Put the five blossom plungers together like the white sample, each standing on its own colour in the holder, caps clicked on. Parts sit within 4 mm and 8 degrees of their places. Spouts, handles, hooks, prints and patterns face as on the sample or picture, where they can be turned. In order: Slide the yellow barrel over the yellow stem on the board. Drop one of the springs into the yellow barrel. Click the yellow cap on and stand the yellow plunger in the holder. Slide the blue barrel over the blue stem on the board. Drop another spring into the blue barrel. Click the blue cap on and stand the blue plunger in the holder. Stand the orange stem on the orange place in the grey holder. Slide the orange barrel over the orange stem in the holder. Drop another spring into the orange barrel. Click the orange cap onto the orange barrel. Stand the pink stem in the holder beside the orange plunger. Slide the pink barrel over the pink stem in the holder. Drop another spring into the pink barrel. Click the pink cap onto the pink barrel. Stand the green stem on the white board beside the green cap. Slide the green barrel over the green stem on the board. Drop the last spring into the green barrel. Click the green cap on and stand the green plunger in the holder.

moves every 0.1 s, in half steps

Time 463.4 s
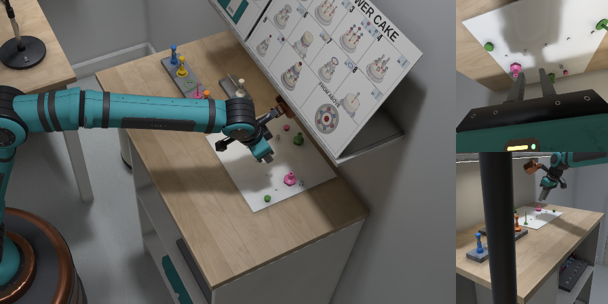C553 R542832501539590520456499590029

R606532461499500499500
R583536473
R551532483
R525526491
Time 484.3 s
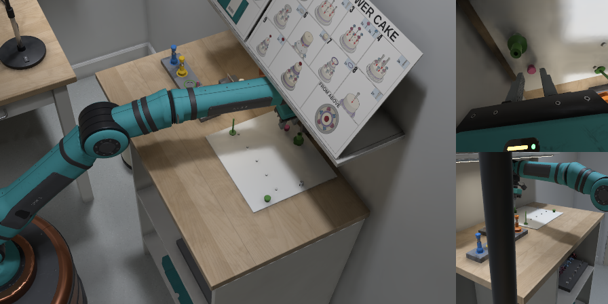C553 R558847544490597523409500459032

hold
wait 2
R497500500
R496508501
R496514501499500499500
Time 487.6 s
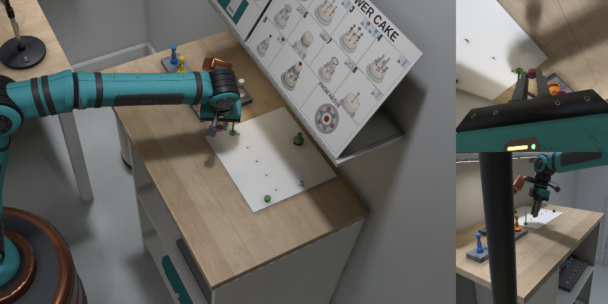C553 R505838534501597524400500506017

R404444583500536500500
R421450599500538500500
R441456616500538500500
R462464626501536499500
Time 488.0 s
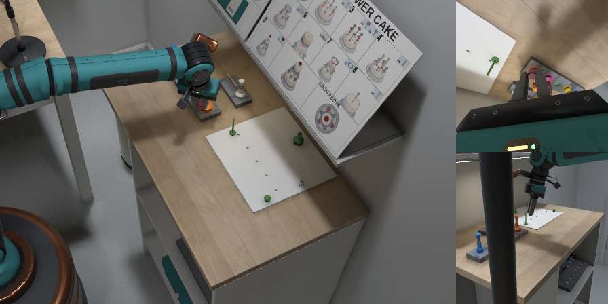C553 R491830549506597523404500527017

R479470632501536499500
R492482622503532500500
R499494603503528500500
R502506572503522500500
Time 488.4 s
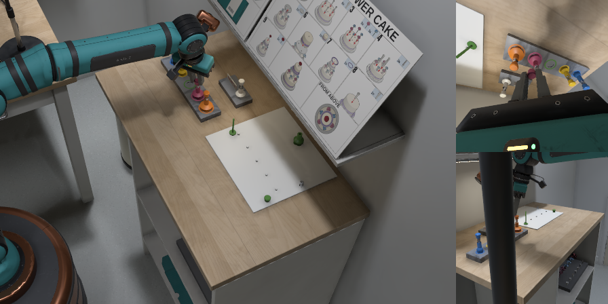C553 R489827569511597521410500544017

R500514540
R500512514
R499508501500502500500
R499502499
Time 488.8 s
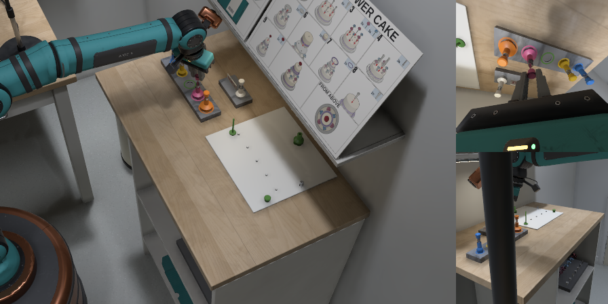C553 R490829574512597521413500549017

hold
hold
R499506499
R499514496
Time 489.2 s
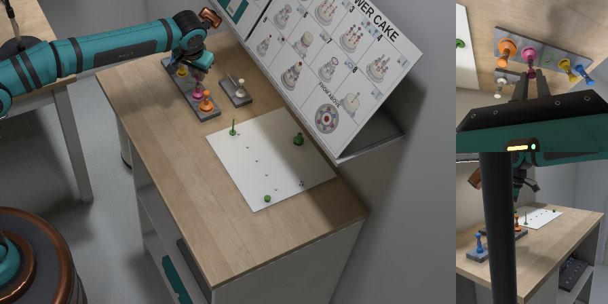C553 R490830574512597521413500549017

R499520496
R499522499
R500522500
R500522500
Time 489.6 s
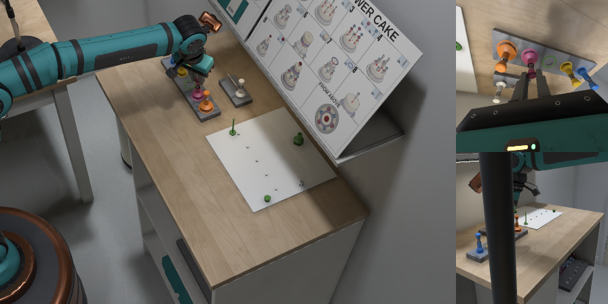C553 R490833574512597521413500549017

R500522500
R499528501
R500528503
hold
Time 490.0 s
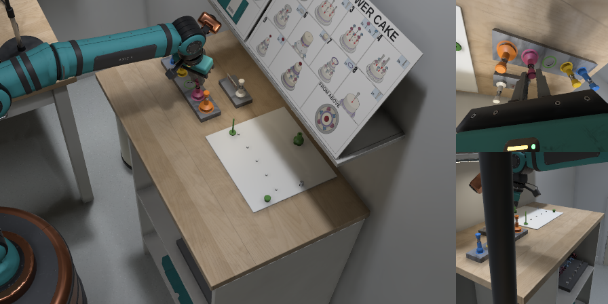C553 R490834573513597522413500549017

R500518500
R500510500
R500508500
hold
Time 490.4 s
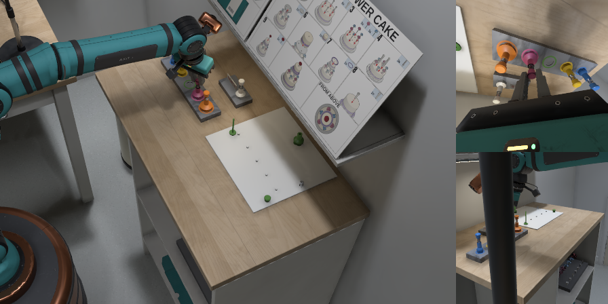C553 R490834574512597521413500549017

hold
R497504500
R499500499500500500511
R499498499
hold
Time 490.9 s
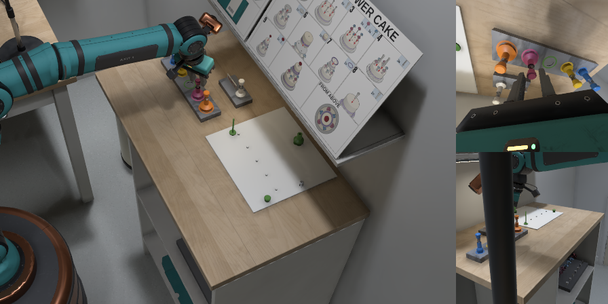C553 R490834574512597521413500549028

hold
R497492497500500500492
R500478494500504500500
R508460486500510500500
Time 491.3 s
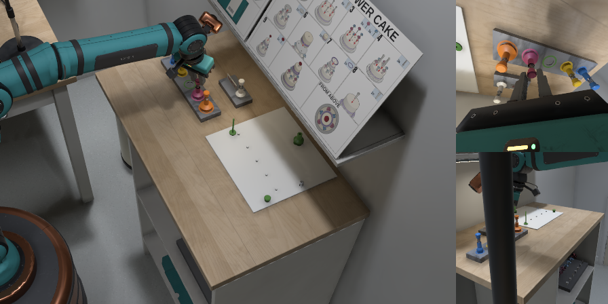C553 R490833573512597521414500550020

R531450457500522500500
R558452428500534500500
R579468401500542500500
R588484388500546500500
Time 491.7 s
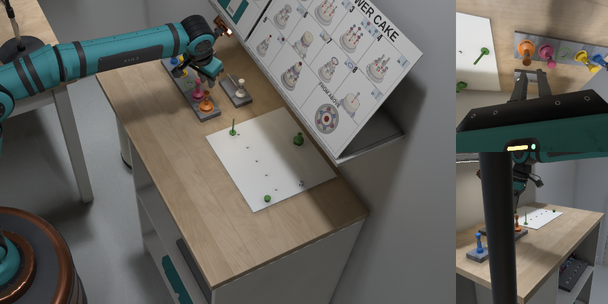C553 R499826562515597519424499565020

R591500382499546499500
R590510384499546499500
R580520396499542499500
R565530415499536499500
